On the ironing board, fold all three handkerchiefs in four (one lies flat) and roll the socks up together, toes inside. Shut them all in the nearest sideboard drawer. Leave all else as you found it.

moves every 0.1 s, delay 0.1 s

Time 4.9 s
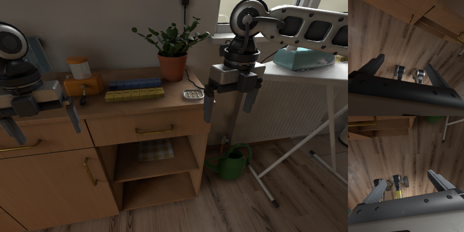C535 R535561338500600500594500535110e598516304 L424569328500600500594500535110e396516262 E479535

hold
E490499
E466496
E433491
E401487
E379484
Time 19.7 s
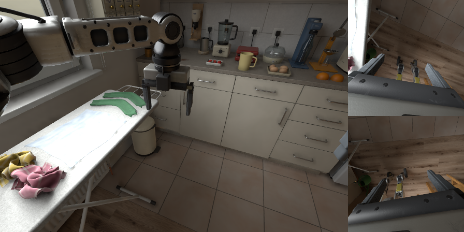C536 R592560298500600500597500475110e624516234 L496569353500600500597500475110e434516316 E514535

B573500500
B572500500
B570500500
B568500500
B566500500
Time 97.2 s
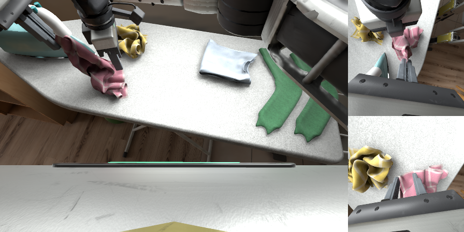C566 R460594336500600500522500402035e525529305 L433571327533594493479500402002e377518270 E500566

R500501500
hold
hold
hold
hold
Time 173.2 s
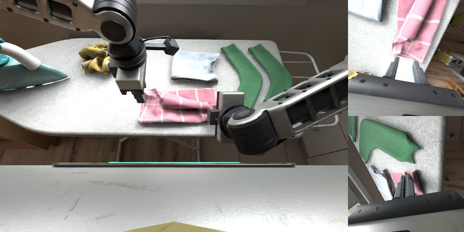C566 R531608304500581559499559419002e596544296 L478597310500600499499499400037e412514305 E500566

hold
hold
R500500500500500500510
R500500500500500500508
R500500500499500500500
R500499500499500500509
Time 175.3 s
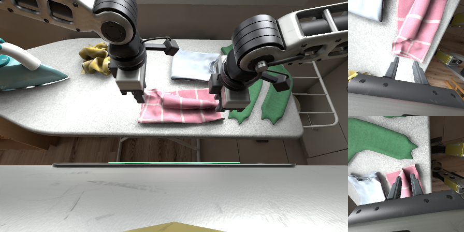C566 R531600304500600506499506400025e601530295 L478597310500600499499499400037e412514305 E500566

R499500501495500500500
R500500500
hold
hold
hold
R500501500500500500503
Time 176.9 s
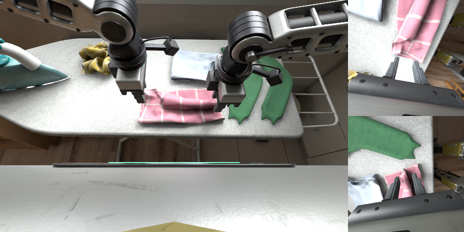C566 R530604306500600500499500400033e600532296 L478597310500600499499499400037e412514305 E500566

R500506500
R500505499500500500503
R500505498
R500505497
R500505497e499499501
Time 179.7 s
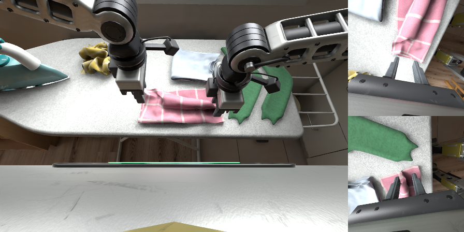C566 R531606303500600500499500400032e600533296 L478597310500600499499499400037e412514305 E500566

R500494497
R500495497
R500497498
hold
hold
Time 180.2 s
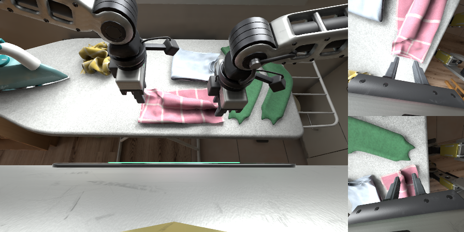C566 R531603302500600500499500400032e601532296 L478597310500600499499499400037e412514305 E500566

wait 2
R500501501500500500497
R499502502
R499504503
R499504503
R499504501
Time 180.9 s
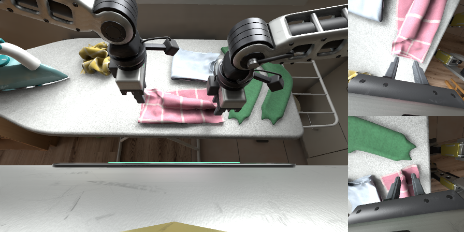C566 R530604303500600500499500400029e600532296 L478597310500600499499499400037e412514305 E500566

R500504499
R500504497
R500504496
R500504496
R500504496
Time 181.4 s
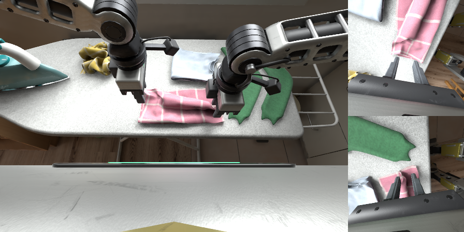C566 R530607302500600500499500400029e600533296 L478597310500600499499499400037e412514305 E500566

R500504496
R500505497
R500506498
R500506499
R500505500
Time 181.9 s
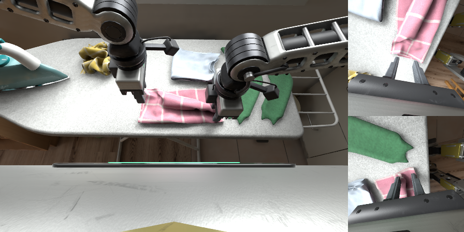C566 R530609301500600500499500400029e600535296 L478597310500600499499499400037e412514305 E500566

R500505500500500500497
R500505500500500500508
R500500500
hold
hold
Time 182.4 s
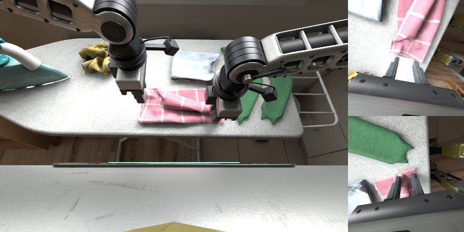C566 R530610301500600500499500400027e600536296 L478597310500600499499499400037e412514305 E500566

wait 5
R500501500
R500502500
hold
R500503500500500500506
hold
R500502501500500500506
R500502502
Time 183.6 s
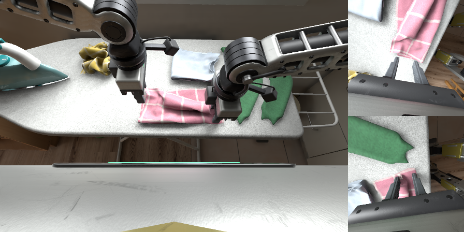C566 R530611301500600500499500400032e600536296 L478597310500600499499499400037e412514305 E500566

R500502503499500500505
R500502504
R500501504500500500506
R500501504
R500502504500500500506
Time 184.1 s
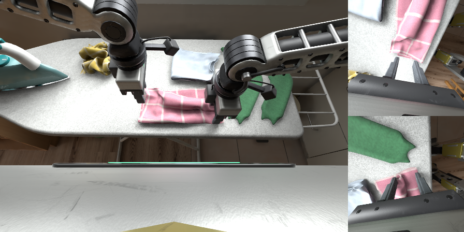C566 R530611302500600500499500400049e599536296 L478597310500600499499499400037e412514305 E500566

R500502504
R501502504500500499506
R501502504
R501502504499501500506
R500502504
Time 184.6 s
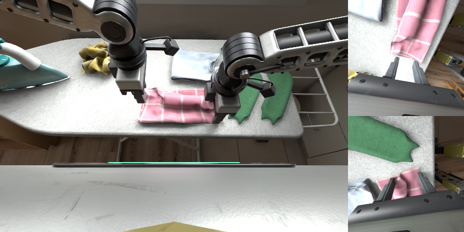C566 R530611303500600500499500400060e599536296 L478597310500600499499499400037e412514305 E500566

R500502504500500500506
R501503504
R501503504499500500505
R501503504
R501502504500500499506
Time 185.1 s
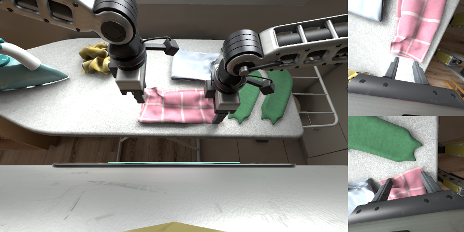C566 R530611305500600500499500400076e599536296 L478597310500600499499499400037e412514305 E500566

R501501504
R500502504
R500503504
hold
R501503502
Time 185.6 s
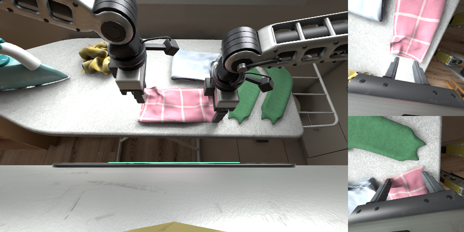C566 R530611307500600500499500400082e598536297 L478597310500600499499499400037e412514305 E500566

hold
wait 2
R501503501499501500503
R501503502499502500500
R502502502499503500500
R503502502499504500500
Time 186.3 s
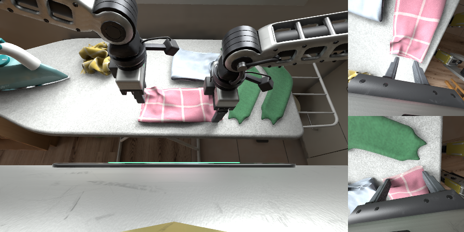C566 R530611307500600500498500400084e599536297 L478597310500600499499499400037e412514305 E500566

R503503501500504500504
R503503501500504499500
R503502501499505499500
R503503501499505500500
R503503501499505500500
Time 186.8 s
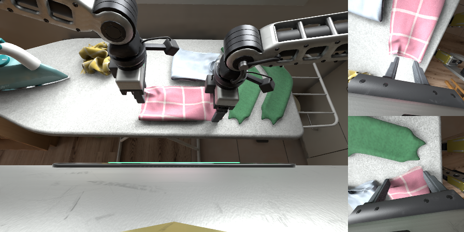C566 R531611308500600500491500400088e599536296 L478597310500600499499499400037e412514305 E500566

hold
R502502501499502499500
hold
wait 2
R501500499
R501496499
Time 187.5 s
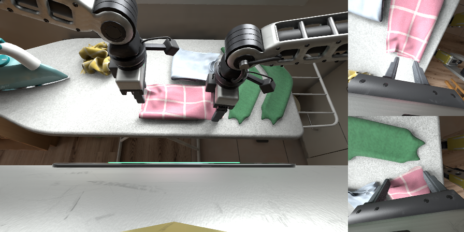C566 R531611308500600500487500401088e600536296 L478597310500600499499499400037e412514305 E500566

R501490499
R501484499500499500493
R502481499500495500500
R504481499500492500484
R507481500500489500500
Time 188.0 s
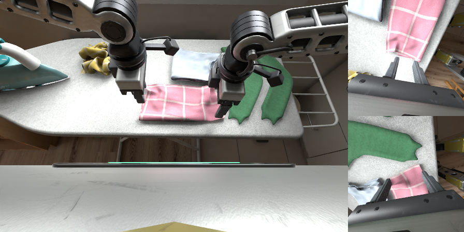C566 R532603308500600500492500400072e601533295 L478597310500600499499499400037e412514305 E500566

R510482500499488500490
R514483501499487500500
R518484501500487500491
R521485502500487500500
R523486502500487500493
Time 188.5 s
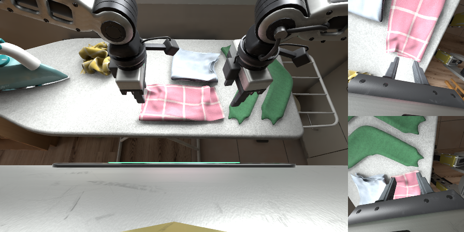C566 R539594308500600500515500401054e607527290 L478597310500600499499499400037e412514305 E500566

R523489503500489499500
R521491503500491499497
R516494502500493500500
R511497501500496500500
R505499501
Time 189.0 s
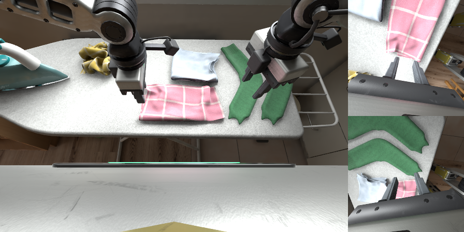C566 R550589309500600500532500405044e615524281 L478597310500600499499499400037e412514305 E500566

hold
hold
hold
R497500500500498500500 L498499500
R492500499500496500500 L494497501500499500500
R484500499500493500500e490498514 L489494503500498500500
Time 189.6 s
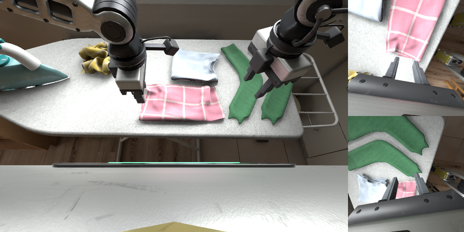C566 R550589309500600500533500406044e615524281 L478597310500600499499499400037e412514305 E500566

R478501499500490500497e485498519 L484492504500497500500
R473501499500488500500e480499523 L481491504500496500500
R470502499500486500500e478501524 L479490505500495500500
R468502499500485500500e475501524 L478489507500495500500
R468502499500485500496e474501523 L477490508500495500500
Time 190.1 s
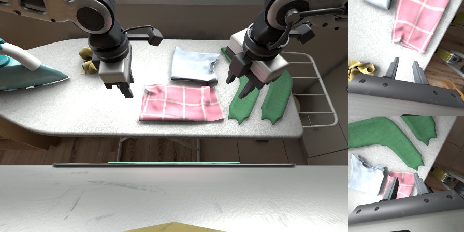C566 R538590309501600500551500414041e607524291 L470593312500600500506500400037e404511300 E500566

R469502499500486501500e473501520 L478491508500495501500
R469502499499486501500 L478492508500496501500
R470503498500485501500 L479493509501495500500
R470503499500485500500 L479494509501494500500
R470503499500486500500 L478495510501493500500
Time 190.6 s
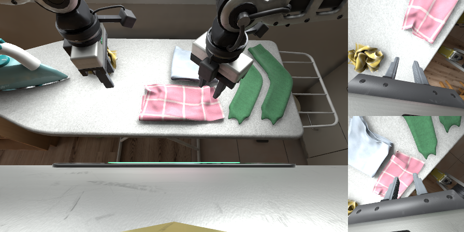C566 R521591308500600500572499431037e592524302 L458588317500600500515500401037e394510292 E500566

R469503499500486500497 L478495511501492500500
R469504499500485501500 L478496512502492500500
R470505498500485501500 L478496513503492500500
R470506498500485500500 L478496514502492500500
R470507499500486500500 L478496514502491500500e492498489
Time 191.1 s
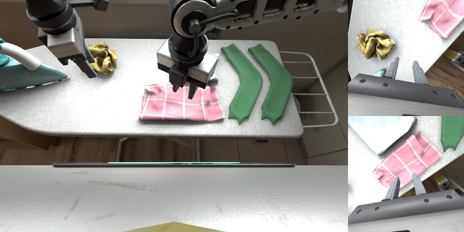C566 R505593308500600499588499453034e576526309 L446585323500600503529503404037e387511285 E500566

R472507499500486500500 L479497514502491500500
R473507499501485501500 L482497514502491500500
R475508499501485501500 L484498513502491500500
R477509499500486500500 L486499513503491499500
R479510500500488500500 L488499512504490499500
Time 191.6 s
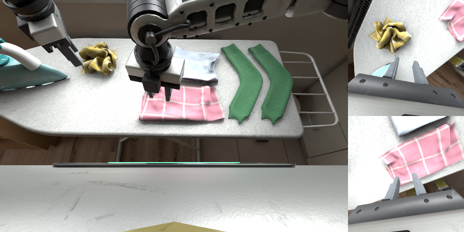C566 R491596308500600500597500477034e561529311 L437584330500600506543506410037e384511280 E500566

R481512500500490500500 L491499511505489499500
R484513500500492500500 L494500509505489499500
R488513500500494500500 L495501507505491499500
R492510500500496501500 L497500505504493499500
R495506500500497501500 L499500503502496499500
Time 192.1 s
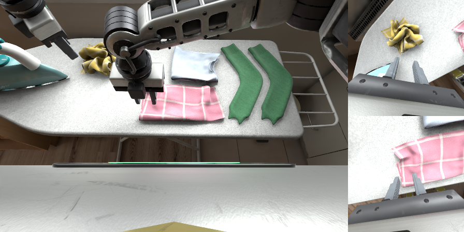C566 R481603308501600500600499497034e551533311 L431583336500599515560512421037e382512278 E500566

L500500502501498500500
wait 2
R500500500
hold
R500501500
hold
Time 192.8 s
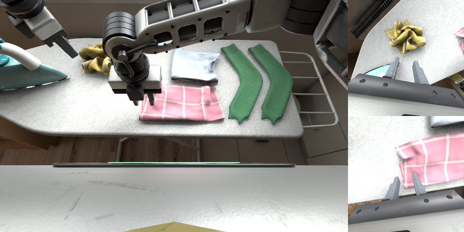C566 R479605308500600500600500500034e550534311 L431583337500599517564513424037e382512278 E500566

R501503501
R501504501
R501504502
R500505502
R500505501
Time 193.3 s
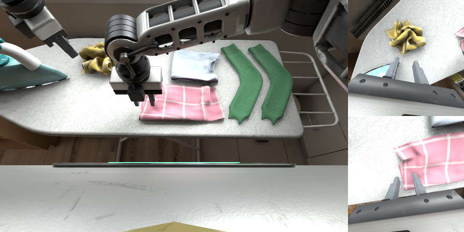C566 R479606308500600500600500500034e550535311 L431583337500599517564513424037e382512278 E500566

R500505500
R500505500
R500505500
R500505500
R500506500
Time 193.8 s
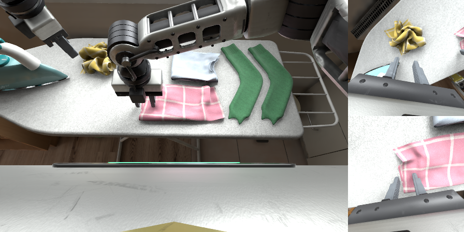C566 R480609308500600500600500499034e549536310 L431583337500599517564513424037e382512278 E500566

R500506500
R500505500
R500500500
R500500500500500500497
hold
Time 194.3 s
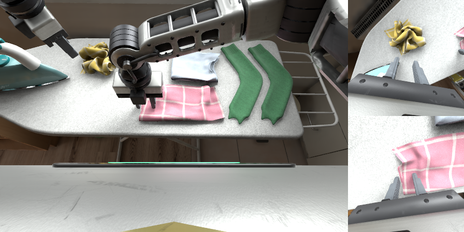C566 R480611308500600500600500499034e549537310 L431583337500599517564513424037e382512278 E500566

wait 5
R500501500
R500502500
R500502500500500500496
hold
R500503500500500500496
hold
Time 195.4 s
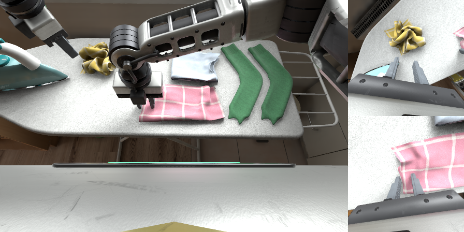C566 R480611308501600500600499499027e549537310 L431583337500599517564513424037e382512278 E500566

R501502500500500500496
hold
R502502500500500501496
hold
R502502500500500500496
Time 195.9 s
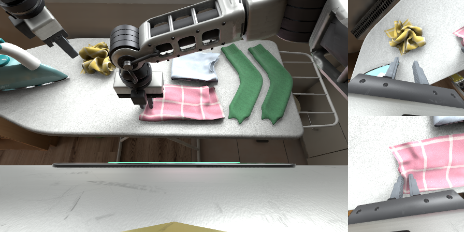C566 R480611308501600500600499499015e550537310 L431583337500599517564513424037e382512278 E500566

R503503500
R503503500
R503502500500500500497
R504503500
R503503500500500500497
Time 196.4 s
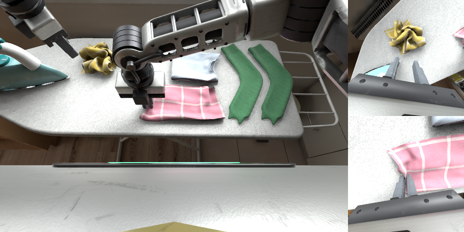C566 R481611308500600500600500500008e551537310 L431583337500599517564513424037e382512278 E500566

R504503500
hold
R504503500
R504503500
R504503500
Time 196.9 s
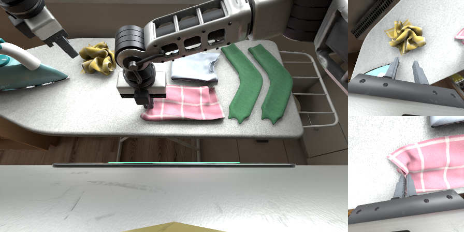C566 R482611308500600500600500500006e552537310 L431583337500599517564513424037e382512278 E500566

R504504500
hold
hold
R503502500
R504501500
R504497500
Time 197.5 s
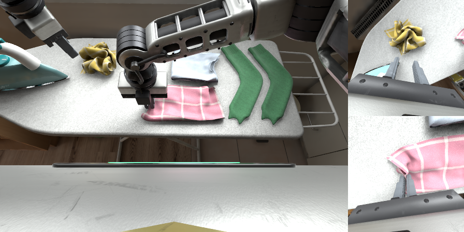C566 R482611308500600500600500500006e552537311 L431583337500599517564513424037e382512278 E500566

R504493500
R504489500
R505488500
R506488501
R507489501499501499500
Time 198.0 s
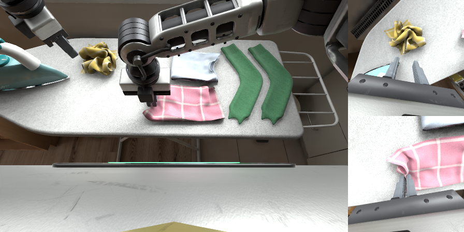C566 R485607308500600500600500500006e555534311 L431583337500599517564513424037e382512278 E500566

R507489500
R508489500
R508491501
R507493501
R505495500
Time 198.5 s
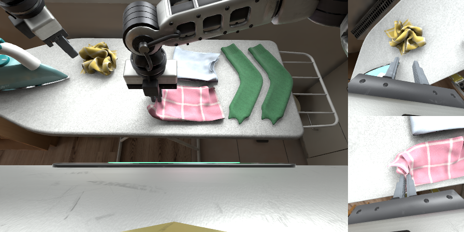C566 R489601309501600500600499499006e559531311 L431583337500599517564513424037e382512278 E500566

R504497500
R502498500
hold
hold
hold
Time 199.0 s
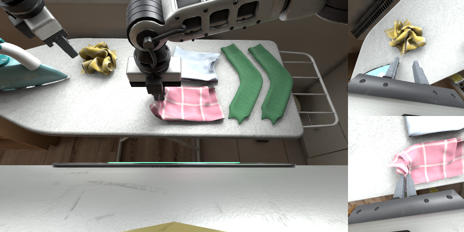C566 R490599309501600499600499499006e561530311 L431583337500599517564513424037e382512278 E500566

R501499500
R503497500
R506493500500501501500
R510490500500501502500
R513489501500500502500
R514490501500499502500
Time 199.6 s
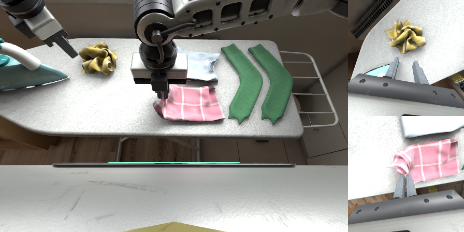C566 R494596309499600500600501498006e564528311 L431583337500599517564513424037e382512278 E500566

R515492500500500503500
R516495500500500504500
R518498500500500505500
R519500500500500507500
R519500501500500508500
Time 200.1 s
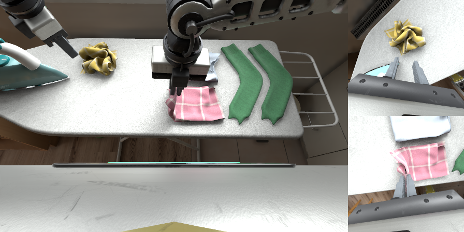C566 R502593309491600500600509499006e577527308 L431583337500599517564513424037e382512277 E500566

R518500501500500508500
R517502500500500509500
R516505500500500510500
R516509501500500511500
R515512501500500511500
